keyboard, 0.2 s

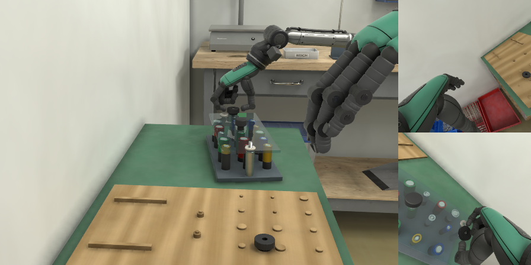R 93 329 1181, 1 100 1, -100 1 -1, 22, tips 16 21 106, 16 73 108, 6 43 74, -10 41 64, -22 40 58. L 168 133 406, 0 100 -1, 100 0 -2, 96, tips 15 12 123, 21 -106 124, 4 -106 125, -13 -107 122, -28 -104 102. Base. Camera 1227, 0 31 95, 100 -1 0

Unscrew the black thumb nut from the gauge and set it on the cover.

R> a1 q18 little 0 -1 1
